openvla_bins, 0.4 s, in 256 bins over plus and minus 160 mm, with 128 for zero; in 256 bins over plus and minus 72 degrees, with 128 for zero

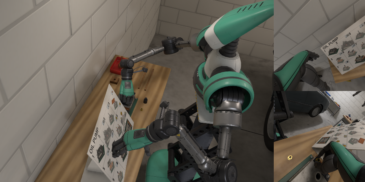R -47 65 1486, -11 74 67, 12 68 -73, 3, tips 17 34 124, 16 60 124, 7 43 72, -10 40 64, -21 39 58. L -17 216 943, -11 74 67, 99 14 0, 96, tips 15 12 123, 21 -106 124, 4 -106 125, -13 -107 122, -28 -104 102. Base. Camera 1132, 11 -74 -67

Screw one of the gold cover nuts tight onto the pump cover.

128 128 128 126 145 144 0 128 132 126 129 125 127 128 128 125 128 128 125 128 128 126 128 128 128 128 128 128 255 128 128 128 128 128 128 128 128 128 128 128 128 128 128 128 128 128 128
